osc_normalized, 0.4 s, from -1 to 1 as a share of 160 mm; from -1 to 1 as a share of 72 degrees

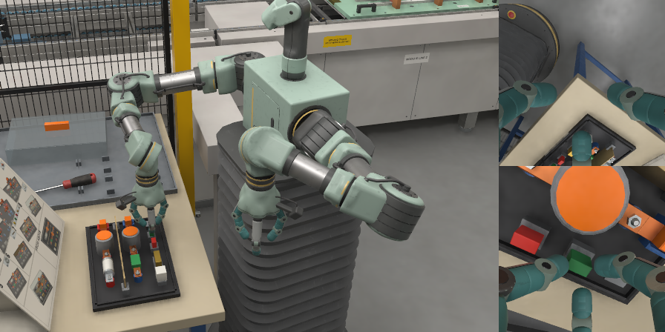R 422 -51 924, -1 -2 -100, -19 -98 2, 26, tips 0 -21 147, 18 10 146, -18 11 147. L 303 372 1156, 0 -1 -100, 51 86 -1, 48, tips 0 32 146, 28 -16 146, -28 -16 147. Base. Camera 777 1275 2027, -37 -75 -56, -90 43 3

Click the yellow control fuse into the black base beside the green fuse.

[-0.097, -0.561, 0.053, 0.004, 0.001, 0.003, 0.55, 0.000, -0.016, -0.001, 0.019, 0.012, 0.008, -0.013, 0.008, 0.005, -0.002, -0.004, 0.002, 0.000, 0.000, 0.000, 0.32, 0.000, 0.000, 0.000, 0.000, 0.000, 0.000, 0.000, 0.000, 0.000, 0.000, 0.000, 0.000]
